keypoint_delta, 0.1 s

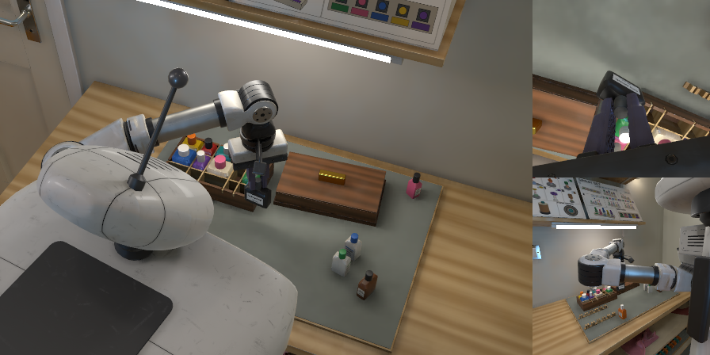R -4 1163 1020, 0 100 0, -96 0 -28, 14. Base. Camera 1303, 1 75 66, 100 -1 0

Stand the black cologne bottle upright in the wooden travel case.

R459483533485501498513501504
